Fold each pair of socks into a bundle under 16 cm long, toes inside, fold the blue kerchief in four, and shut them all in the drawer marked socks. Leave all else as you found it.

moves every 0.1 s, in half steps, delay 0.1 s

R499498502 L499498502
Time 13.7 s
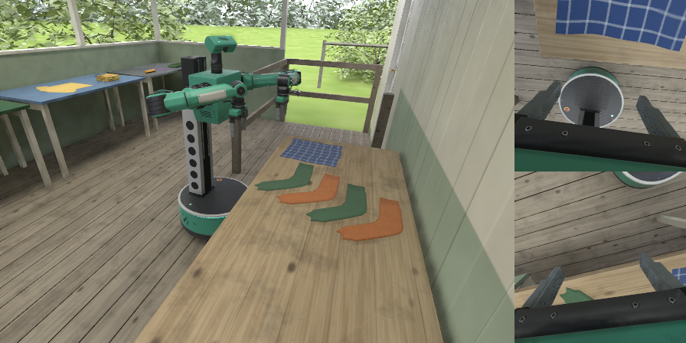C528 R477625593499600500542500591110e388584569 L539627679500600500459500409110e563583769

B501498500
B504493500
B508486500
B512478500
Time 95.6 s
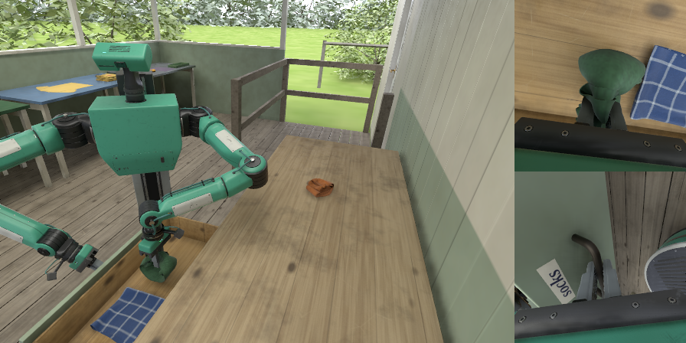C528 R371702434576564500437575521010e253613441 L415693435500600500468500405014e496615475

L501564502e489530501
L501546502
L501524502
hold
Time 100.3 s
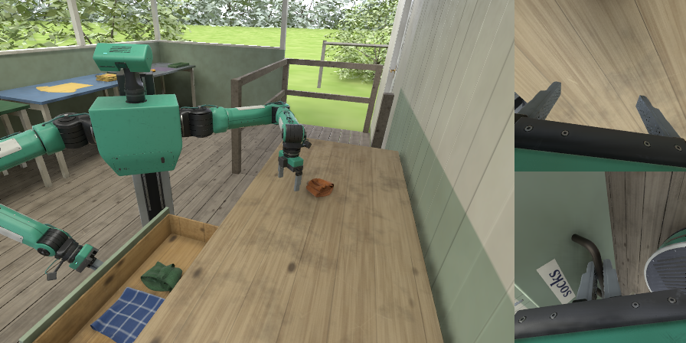C528 R371702434576565500437575521010e253613440 L536644507500600500548500412110e527598597

Re499490498 L588496574501486498500e475508545
L586496573501486498500e478506535
L588496574501486498500e482500528
L586496573501486498500e486500521
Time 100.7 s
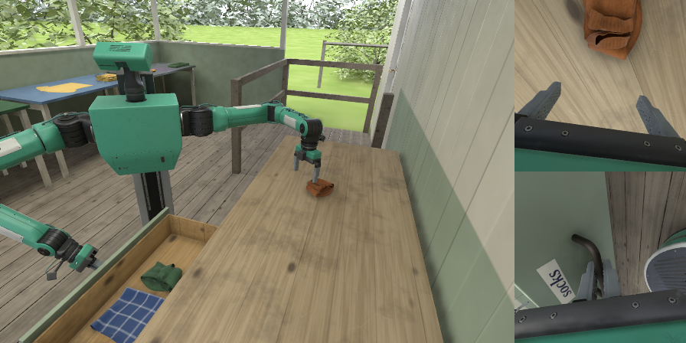C528 R371702434576565500437575521010e254612440 L556644523499600499557500418110e521600608

L581496569501488498500e490504514
L571496561501488498500
L559496551501490498500
L539496533501494498500
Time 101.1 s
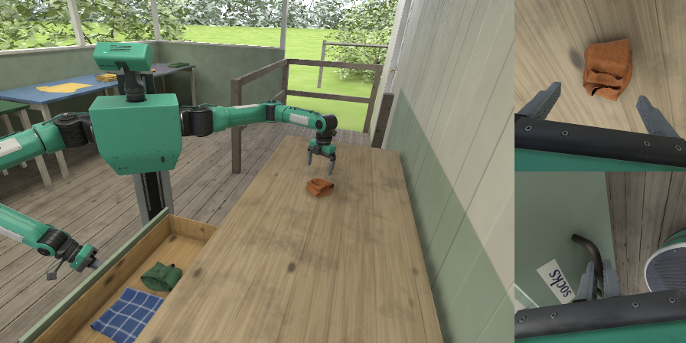C528 R371702434576565500437574521010e254612440 L573644538500600500565500424110e518600612

L517496515
hold
hold
L496496501500500500500
hold
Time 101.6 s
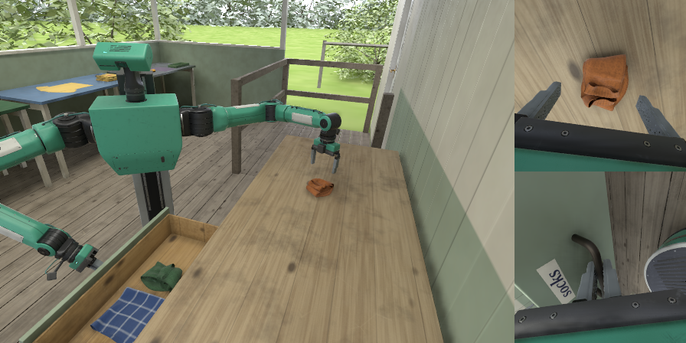C528 R371702434576565500437574521010e254612440 L577644541500600500566500425110e518600612

L496508493500496500500
L493526481500492500500
L488546474500488500500
L488562474500488500500e510502484
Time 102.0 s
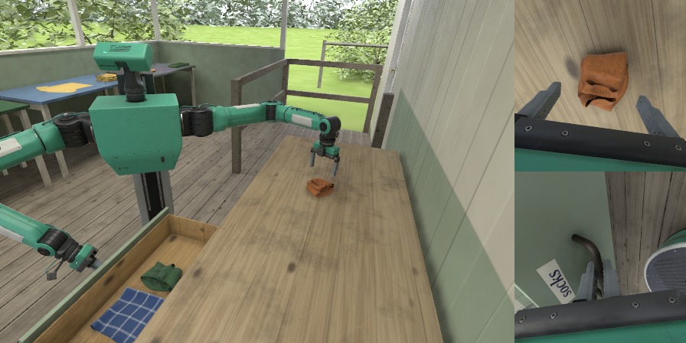C528 R371702434576565500437574521010e254612440 L576648538500600500569500428110e518599612

L491568479500490500500e508508488
L494564490
L496556499
L497544503
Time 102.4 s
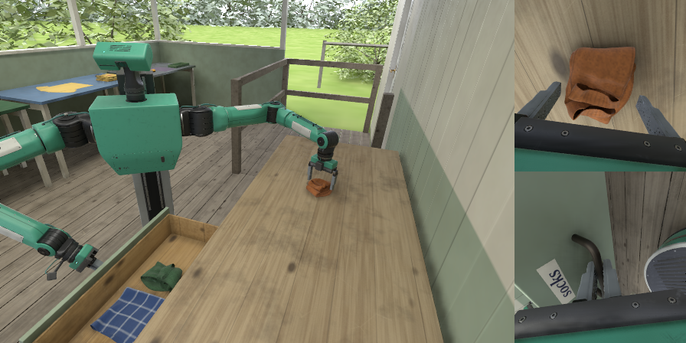C528 R371702434576565500437574521010e254612440 L575663534499600500573501432110e520600609

L498526501
L498508501
L498500501
hold
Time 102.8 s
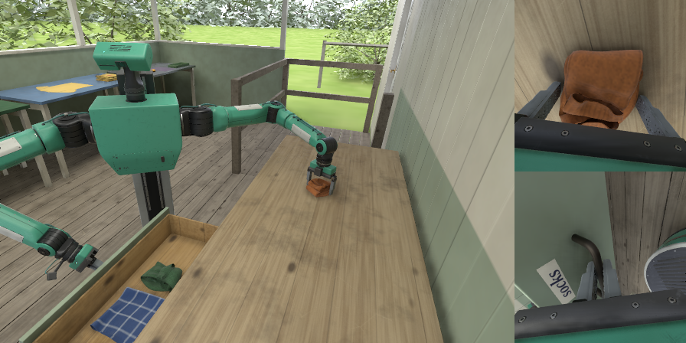C528 R371702434576565500437574521010e254612440 L575668535500600500573500432110e520600609

hold
L498496501500500500460
L498496501500502500460
L499496502499502498460
L499498502499500498490
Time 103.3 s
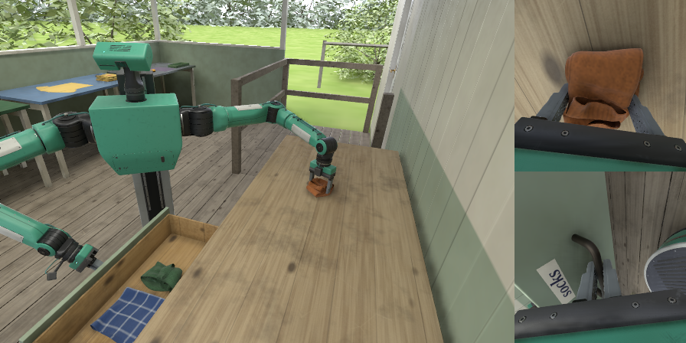C528 R371702434576565500437574521010e254612440 L575668535500600500573500431070e520600609

L498498501500500500490
L498498499500500500490
L498496499500500500490
hold
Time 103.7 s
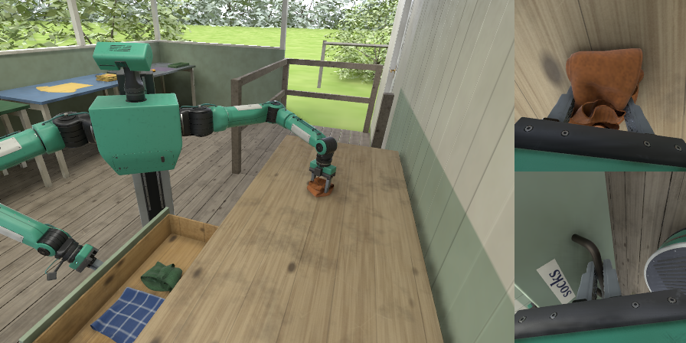C528 R371702434576565500437574521010e254612440 L575668535500600500573500431057e520600609

L498498501500500500490
L498498501500500500490
L498498501500500500490
L498498501500500500490
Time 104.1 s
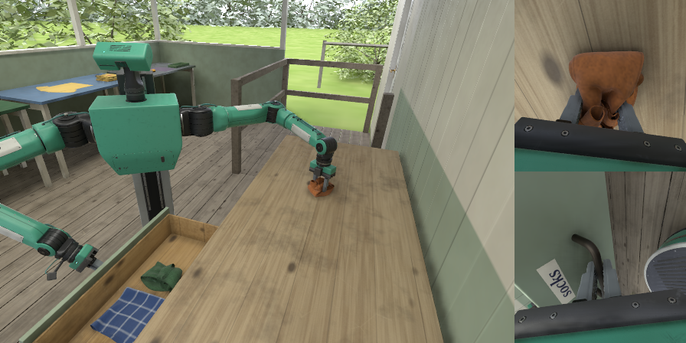C528 R371702434576565500437574521010e254612440 L575668535500600500573500431042e520600609

L498498501500500500490
L498498501500500500490
L498498501500500500490
L498494499500500500490
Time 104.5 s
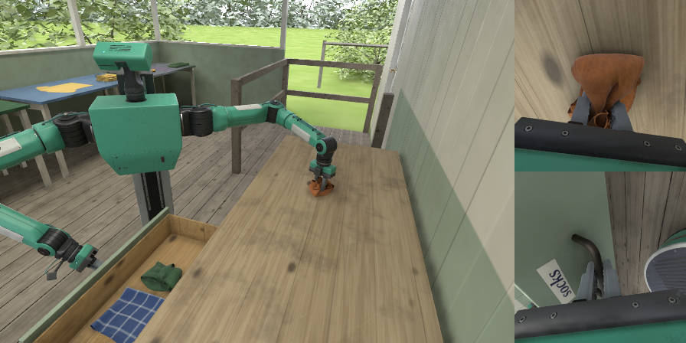C528 R371702434576565500437574521010e254612440 L575668535500600500573500431020e520600609

L498470499500500500490
L498442499500500500491
L486418492501500498492
L466408478501500498492e500504500
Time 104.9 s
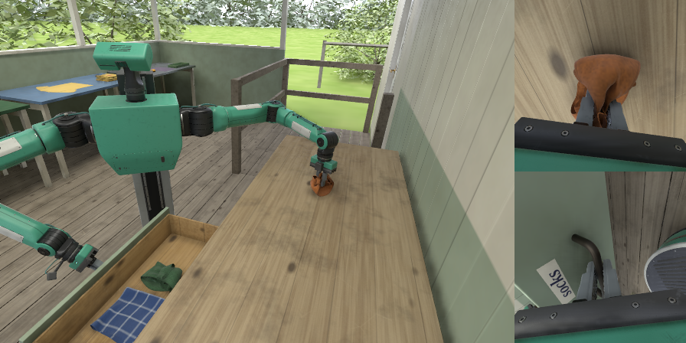C528 R371702434576565500437574521010e254612440 L575660534500600500573500431015e520599609

L441428459500508500492e503506495
L418458443500520500500e510500484
L406478433500524500500e515496477
L402490432499520502500e519498470
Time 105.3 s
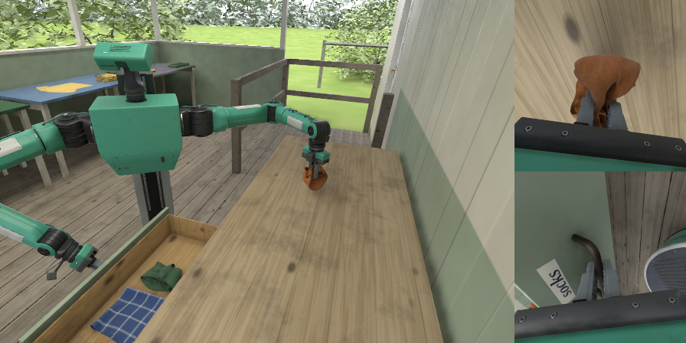C528 R371702434576565500437574521010e254612440 L561647524501600500566499425015e521600609

L401496430499520502500e520500464
L402498432499520502500
L403496430499520502500
L402498432499520502500
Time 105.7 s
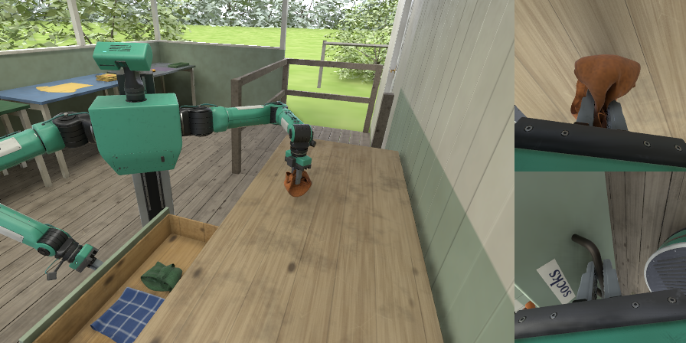C528 R371702434576565500437574521010e254612440 L540646508501600500555500416015e525599601

L403496430500520500500
L403498430500520500500
L405502431499524502500
L405502431499528502500
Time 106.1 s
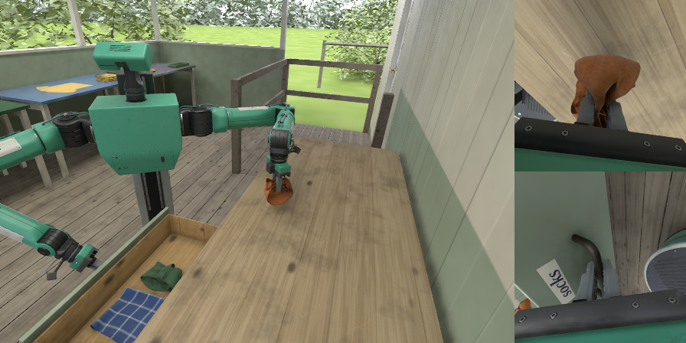C528 R371702434576565500437574521010e254612440 L519646493501600501541500409014e532597586

L403504430498530501500
L403506430498532499500
Re501496498 L404506433500532500500e511488383
L406506433499532502500e503486383
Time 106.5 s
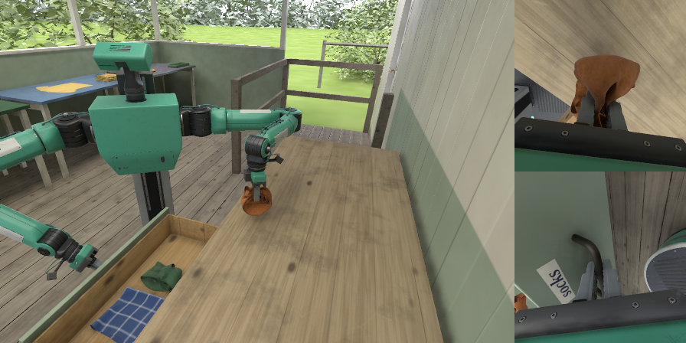C528 R371702434576565500437575521010e254612440 L497648477501600500520500402014e537596564

L400506440499532502500e495494381
L393510452500532500500e488498383
L389514468498528499500e480498389
L386514484498524501500e474500398
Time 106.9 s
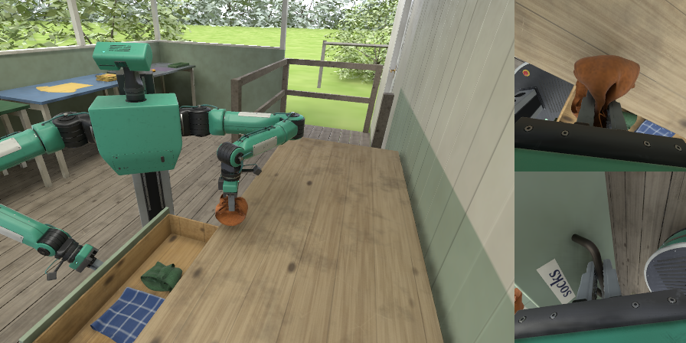C528 R371702434576565500437575521010e254613441 L475650464501600500496500400014e536594537

L384516500499522502500
L383518510499520502500
L386522515500520500500
L390528518500522500500
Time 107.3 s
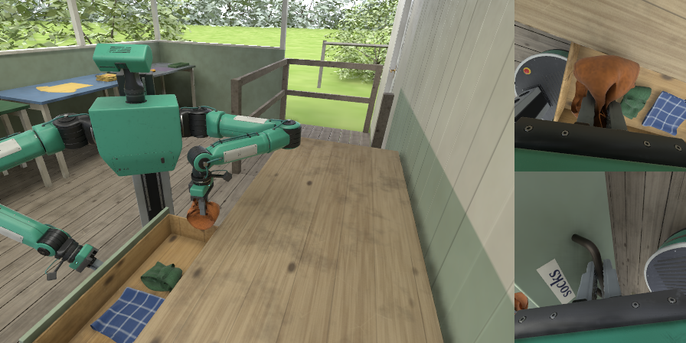C528 R371702434576565500437575521010e253613441 L449655464501600500481500402014e529594515

L400548516499520502500
L415572514499516502500e448540424
L444594510499510502500e462552450
L469606506e472562474
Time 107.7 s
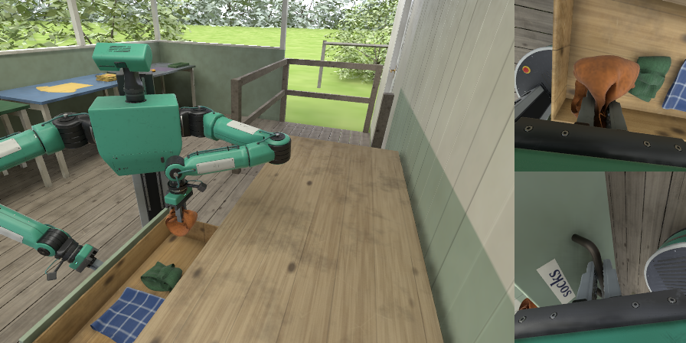C528 R371702434576565500437575521010e253613441 L429668467501600500468500405014e518601495

L488612505
L497610503
L499604504
L501588502e489544503
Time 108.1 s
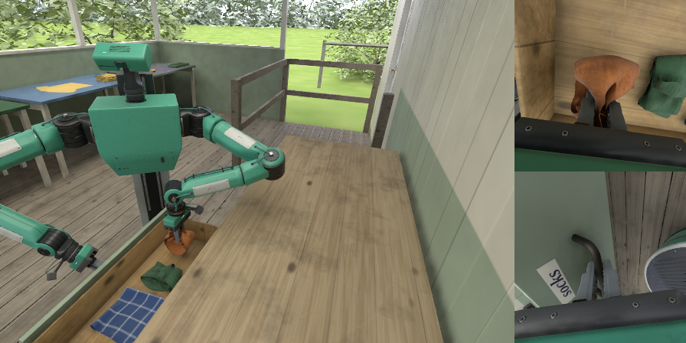C528 R371702434576564500437575521010e254613441 L426693467500600500468500405014e513615491

L501570502
L500552500
L500528500
L499508502
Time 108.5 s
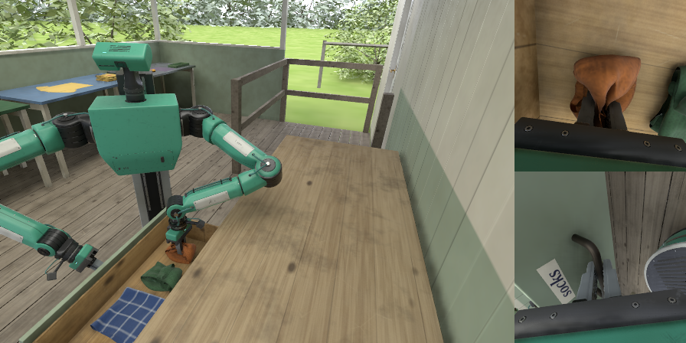C528 R371702434576565500437575521010e254613440 L426707467500600500468500405014e511624492

hold
hold
L500498500
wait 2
L499500502
L499500502500500500540
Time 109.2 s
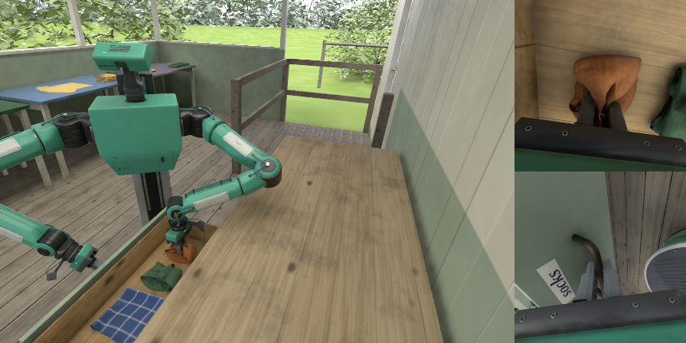C528 R371702434576565500437575521010e254612440 L426707467500600500468500405014e511625492

L499500502500500500540
L500500500500500500540
L500498500500500500540
L500496500500500500540
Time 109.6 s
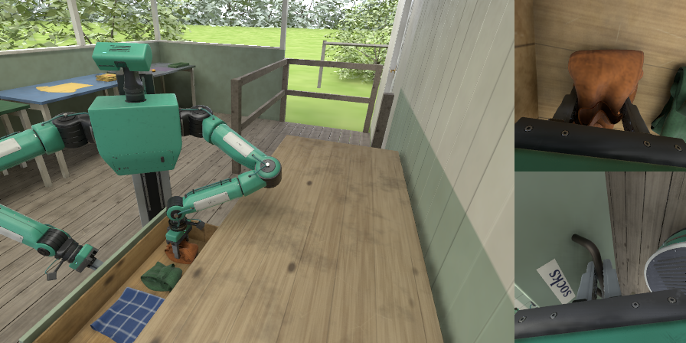C528 R371702434576565500437575521010e254612440 L426708467500600500468500405054e511625492

L499498502500500500525
L501498502
hold
L500488500500502500500
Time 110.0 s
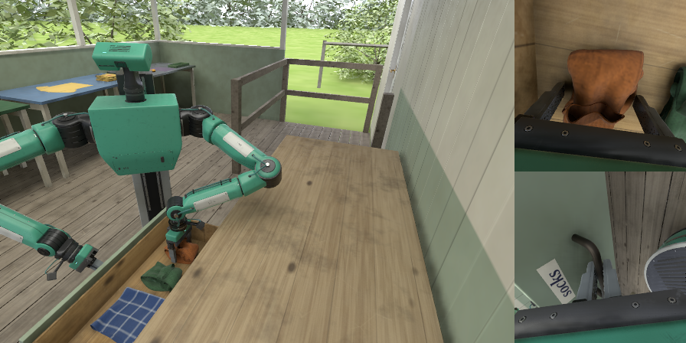C528 R371702434576565500437575521010e254612440 L426707467500600500468500405099e511625492

L498456499
L498424499
L498404499e510446492
L497396497500500500510e509438490
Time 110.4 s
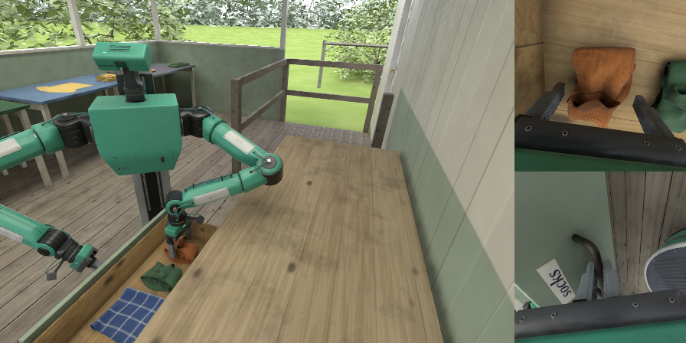C528 R371702434576564500437575521010e254612440 L426698467500600500467500406099e512621492

L491396489e496440482
L480398480
L469404469
L461410460
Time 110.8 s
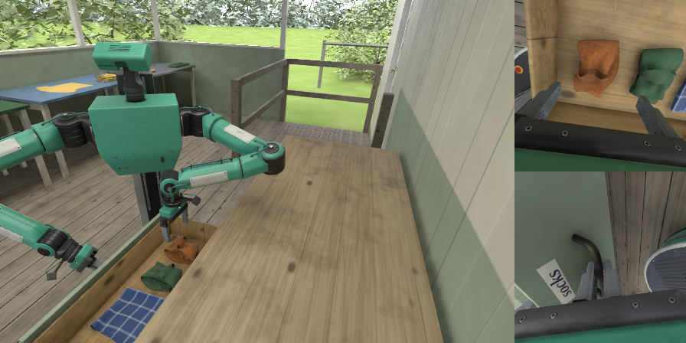C528 R371702434576564500437575521010e254612440 L424676464500600500467500406109e512607488

L453416452
L450422449
Re501496498 L450424449e448454455
L451428451
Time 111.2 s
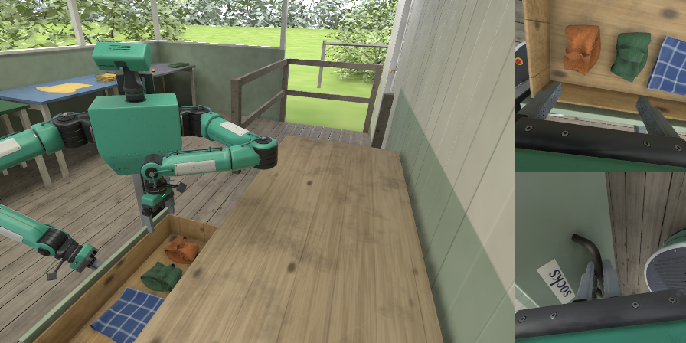C528 R371702434576565500437575521010e254613441 L414657454500600500467500406109e503598479

L456436457
L467450468
L483474485
hold
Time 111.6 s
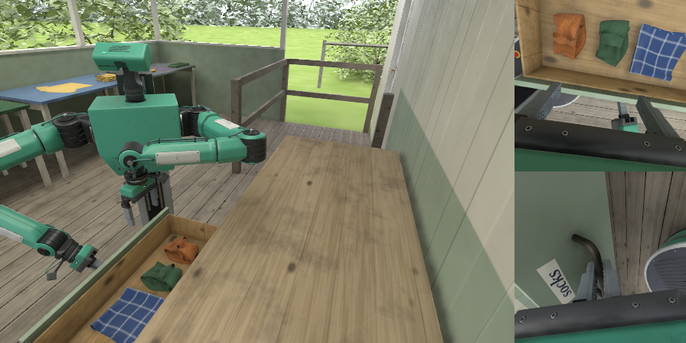C528 R371702434576564500437575521010e253613441 L404643445500600501467501405109e493590471

hold
hold
hold
hold
L503500505
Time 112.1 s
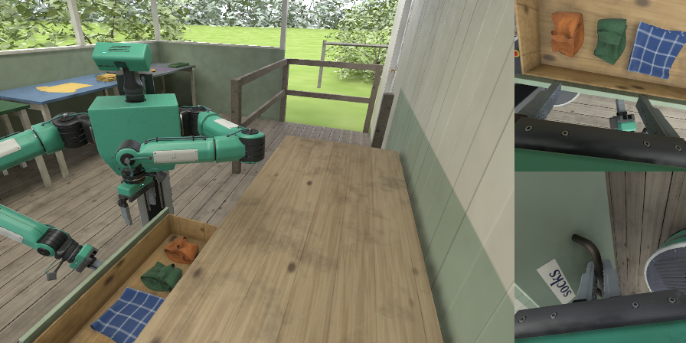C528 R371702434576564500437575521010e254613441 L404642444500600500467500406109e493589471

L505500505
hold
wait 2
R503496495
R519496491
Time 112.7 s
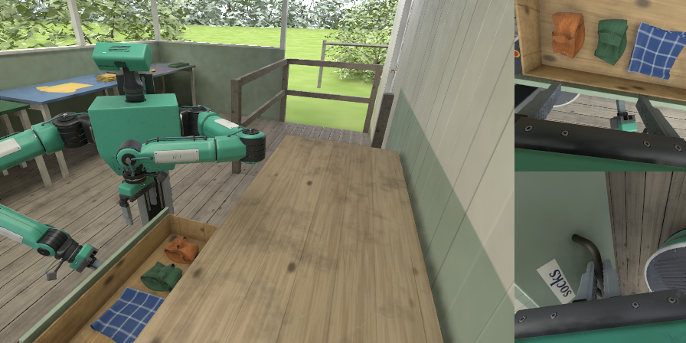C528 R371702434576564500437575521010e254613441 L404642445500600500467500406109e493589471

R540496482
R563496476499500498500
R581494470
R592494465
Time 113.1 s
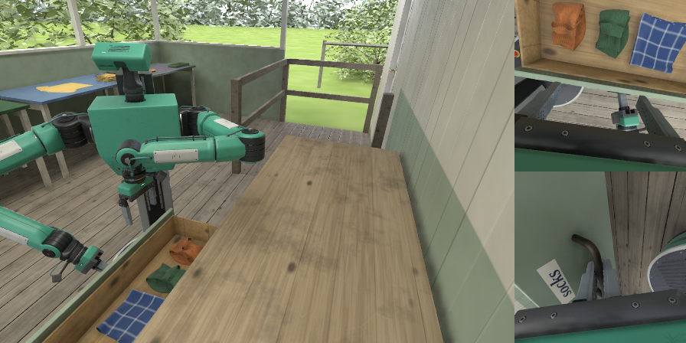C528 R378702431576564500437575521010e258617438 L404642445500600500467500406109e493589471

R601494463500498500500
R606494462
R607494463
R607494463
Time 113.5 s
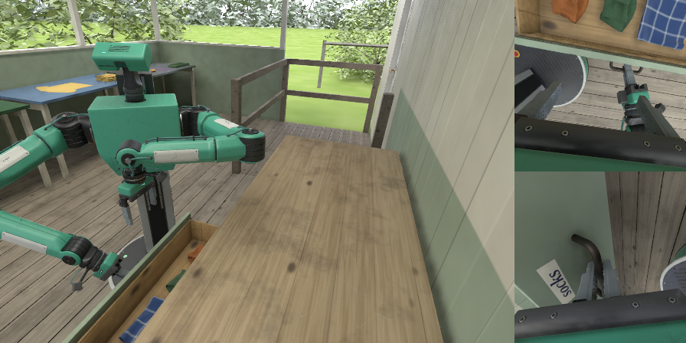C528 R399703424576565501436574521010e275624430 L404642444500600500467500406109e493589471

R607494465
R603494466
R593494469
R582494474
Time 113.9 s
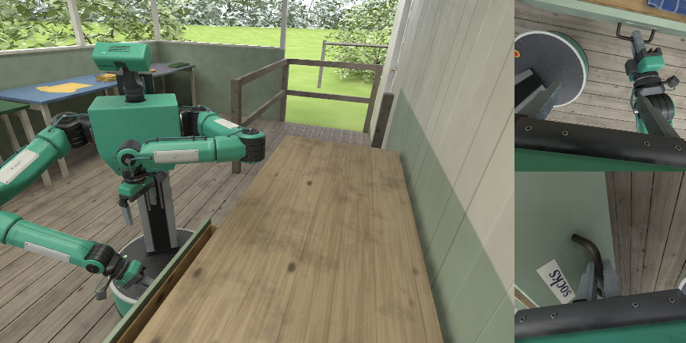C528 R421703416576565501436574521010e295628423 L404642444500600500467500406109e493589471

R570492480
R556492484
R547492488
R538492492
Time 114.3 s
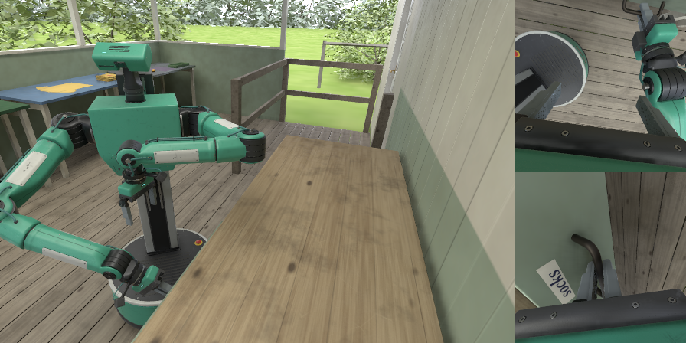C528 R436703411576565501436574521010e309629421 L404642444500600500467500406109e493589471

R531492494
R526492495
R522492496
R521492498
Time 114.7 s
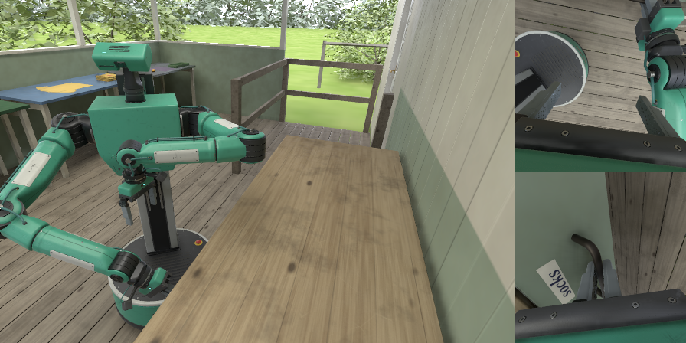C528 R441703409576565501436574521010e315630421 L404642444500600500467500406109e493589471

R521492498
hold
hold
hold
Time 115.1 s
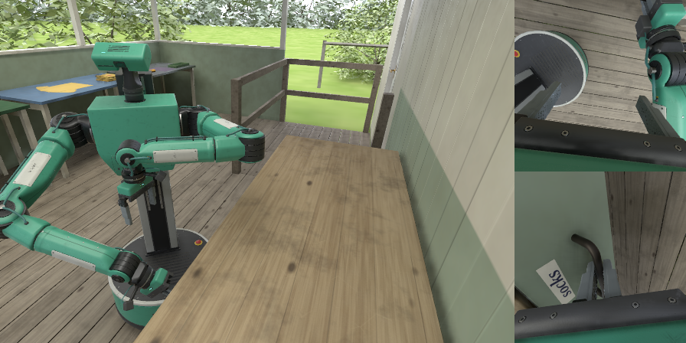C528 R442703409576565501436574521010e316630422 L404642445500600500467500406109e493589471

hold
hold
hold
R513488497497500497528
R502482499
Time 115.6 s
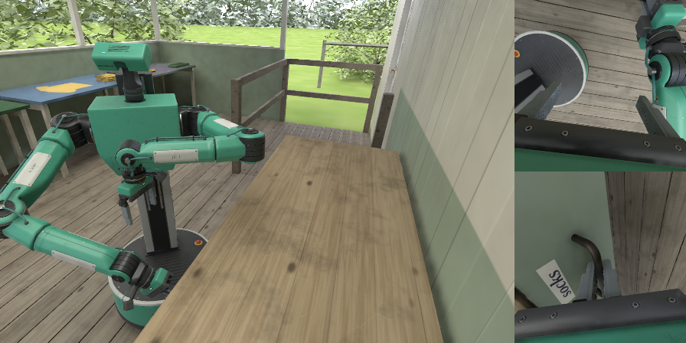C528 R442703409576565501436574521010e316630421 L404642444500600500467500406109e493589471

R479464501
R454448502499500498540
R431440504
R422434504e419460501
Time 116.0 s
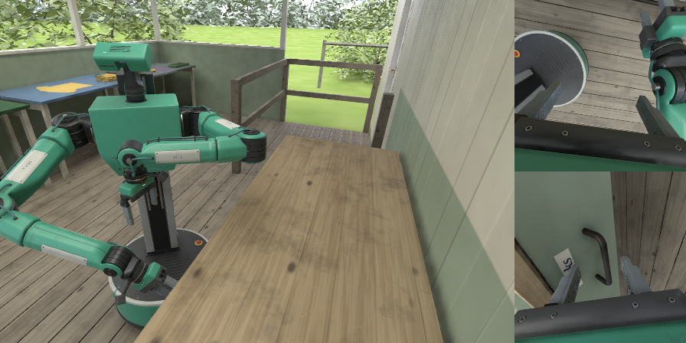C528 R436695408576565501437575520069e309626420 L405642445500600500467500405109e494589471

R422434504e418456505
R429438503e425460509
R439446504e432470513
R451458503e447478513
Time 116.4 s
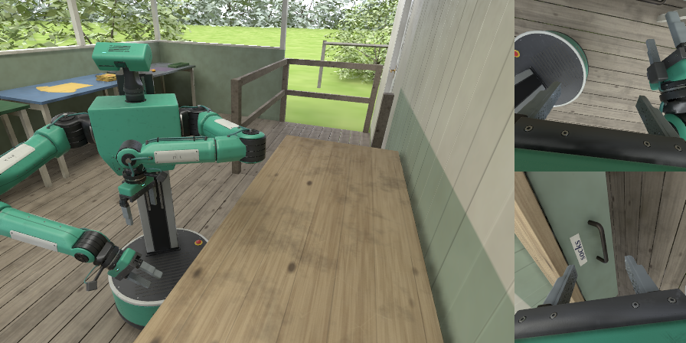C528 R419681408577564500437575520070e291617421 L404642444500600500467500406109e493589471

R472476503
hold
hold
hold
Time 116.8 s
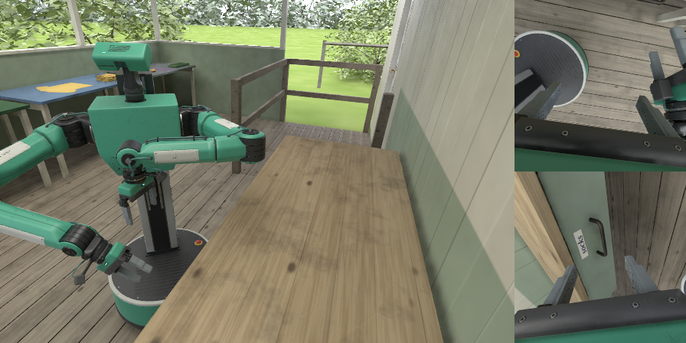C528 R414677408577564501437575520070e284613423 L404642444500600500467500406109e493589471

hold
hold
hold
hold
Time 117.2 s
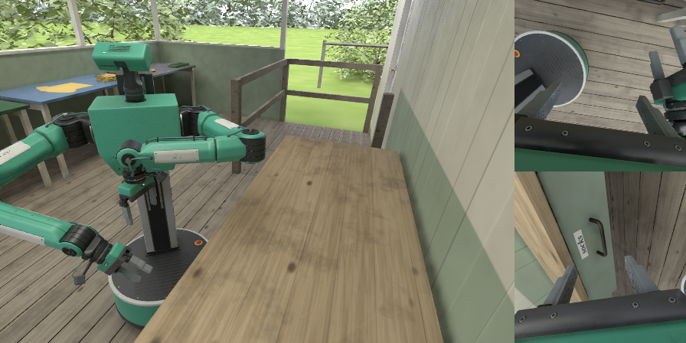C528 R414677408577564501437575521070e284613423 L404642444500600500467500406109e493589471

hold
hold
hold
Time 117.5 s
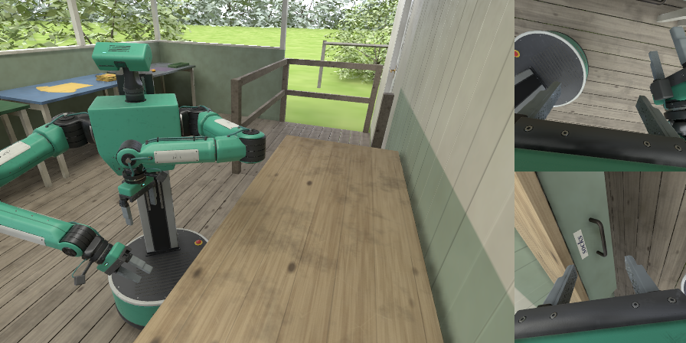C528 R414677408577564501437575521070e284613423 L404642444500600500467500406109e493589471

hold
hold
hold
hold
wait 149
done
